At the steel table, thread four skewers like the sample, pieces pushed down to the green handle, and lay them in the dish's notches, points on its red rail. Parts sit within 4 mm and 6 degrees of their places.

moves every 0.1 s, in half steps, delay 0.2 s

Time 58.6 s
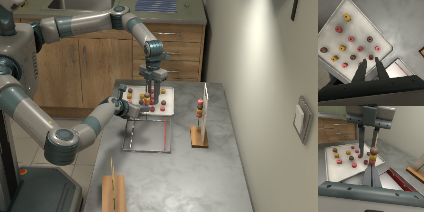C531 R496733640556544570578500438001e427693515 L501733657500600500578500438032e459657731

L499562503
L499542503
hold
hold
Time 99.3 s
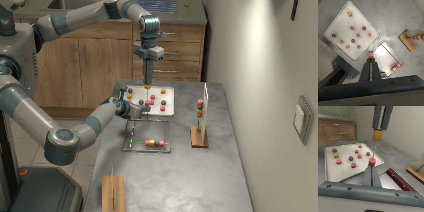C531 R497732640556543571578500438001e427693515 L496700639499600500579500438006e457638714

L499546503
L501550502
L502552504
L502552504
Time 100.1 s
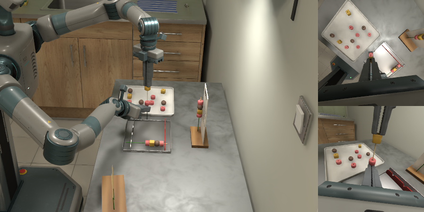C531 R497732640556543570578500438001e427693515 L496702638500600499579499438006e457639715

L499556503
L499556503
L499556503
L499558503
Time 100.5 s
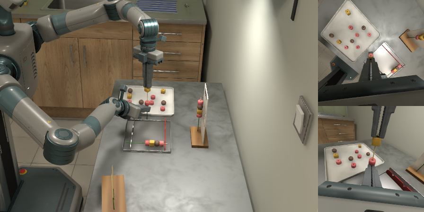C531 R497732640556543570578500438001e427693515 L496704638500600499579499438006e457640715

L499558503
L499558503
L499558503
L499558503
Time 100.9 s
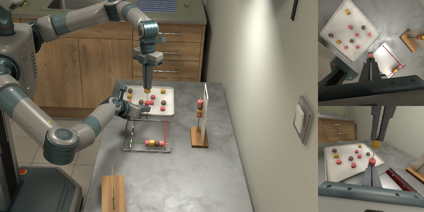C531 R497732640556543570578500438001e427693515 L496705638500600499579499438006e458641715

L499558503
L500560504
L500560504
L500560504
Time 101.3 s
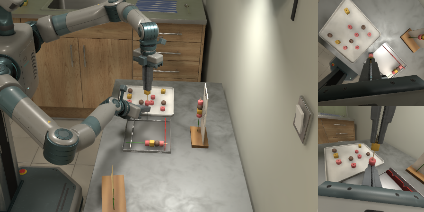C531 R497732640556543570578500438001e427693515 L496707638500600499579499438006e458642715

L499560503
L499560503
L499560503
L499560503
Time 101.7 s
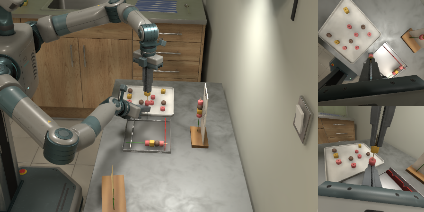C531 R497732640556543570578500438001e428693515 L496709639500600499579499438006e458643715

L499560503
L499558503
hold
hold
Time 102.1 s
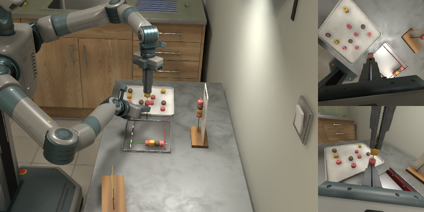C531 R497732640556543570578500438001e427693515 L496711638500600499579499438006e458644715

hold
hold
hold
hold
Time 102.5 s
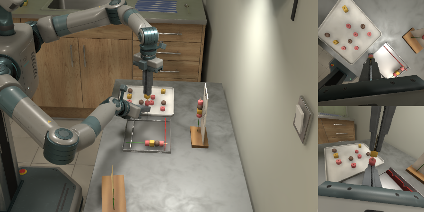C531 R497732640556543570578500438001e427693515 L496712638500600499579500438006e459645715

hold
L499540503
L499544503
L499546503
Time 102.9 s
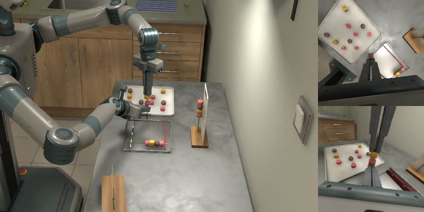C531 R497732640556543570578500438001e427693515 L496713638500600499579500438006e459646715

L499548503
L499550503
L500552504
L500552504
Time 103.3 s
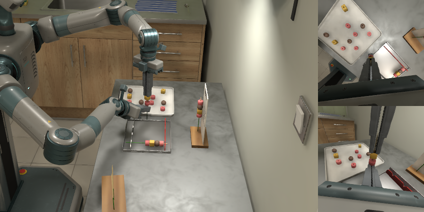C531 R497732640556543570578500438001e427693515 L496714638500600499579500438006e459646715

L500554504
hold
hold
hold
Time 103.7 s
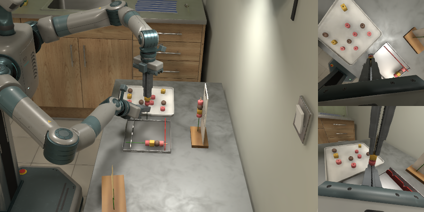C531 R497732640556544570578500438001e428693515 L496715639500600499579499438006e459647716

L499538503
L499514503e501502497
L499490503e497486495
L499484503e496486497
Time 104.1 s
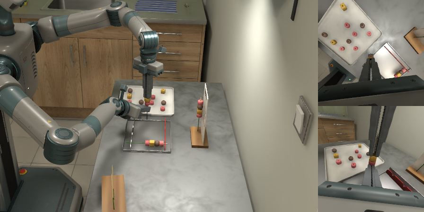C531 R497732640556544570578500438001e428693515 L496717639500600499579500438006e459648716

hold
L496486502
hold
hold
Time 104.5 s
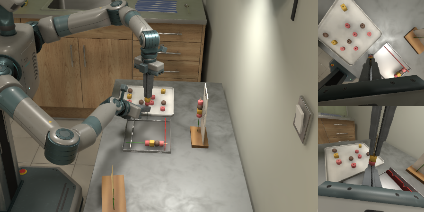C531 R497732640556544571578500438001e427693515 L496715639499600500579501438006e459646715

hold
L514498522500500500528
L527500545
L526512574
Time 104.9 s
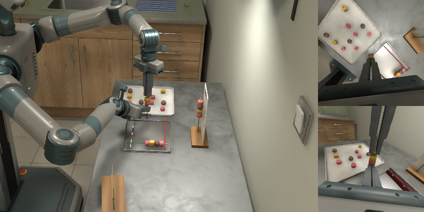C531 R497732640556544571578500438001e427693515 L496714639499600500579500438006e459645715

L509530589
L482550598
L461564600e488530605
L449572599e483532605
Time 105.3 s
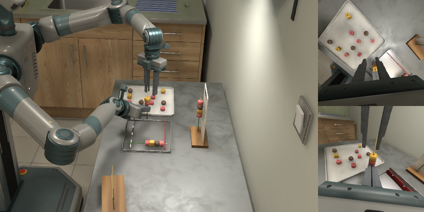C531 R497732640556544571578500438001e427693515 L499717650499600500579500438034e458647723

L448572596e479530600
L454562582
L464548563
L476528537
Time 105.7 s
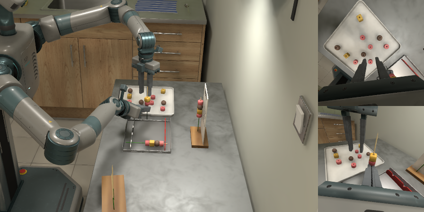C531 R497732640556544570578500438001e427693515 L492729666500600500578500438034e456651740

hold
hold
hold
hold
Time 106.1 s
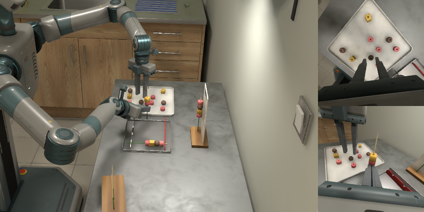C531 R497732640556544570578500438001e427693515 L488734672500600500579500438034e453654749

L499522503
L499546503
L499564503
L498562501
L498542501
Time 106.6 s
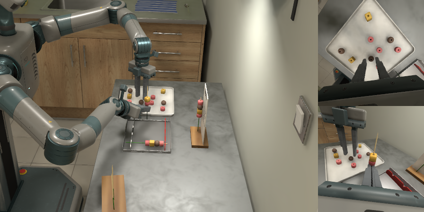C531 R497732640556544570578500438001e427693515 L488738672499600500579500438034e453656749

hold
hold
hold
hold
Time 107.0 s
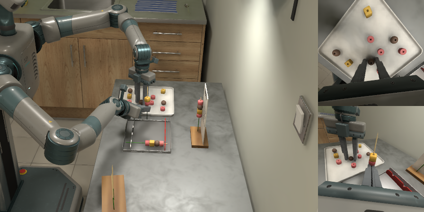C531 R497732640556544570578500438001e427693515 L488745672499600500578501438034e454661749

L498500501500500500487
hold
hold
hold
L500482500
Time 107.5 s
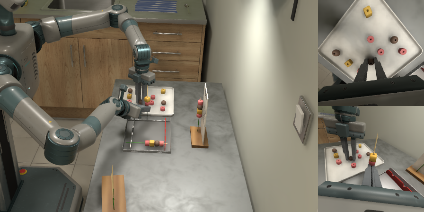C531 R497732640556544570578500438001e427693515 L488745672499600500578500438023e454661749

L500454500
L504420489e497456490
L506392477e499440476
L511378459e503432456
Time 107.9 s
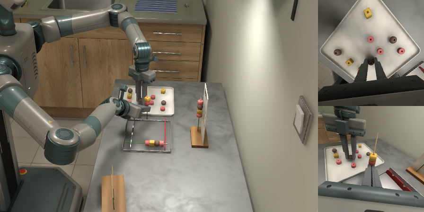C531 R497732640556544570578500438001e427693515 L488741672499600500579500438023e454660749

L516374443
L519376430
L522380424
L522386419
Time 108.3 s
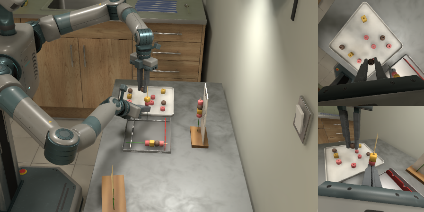C531 R497732640556543570578500438001e427693515 L490724667499600500579500438023e454649744

L525398416
L524418414
L524448419e504476402
L519472435
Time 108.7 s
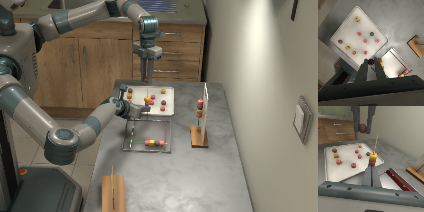C531 R497732640556543571578500438001e427693515 L495703652499600500579501438023e455640729

L511488463
hold
hold
L498498501499502498500
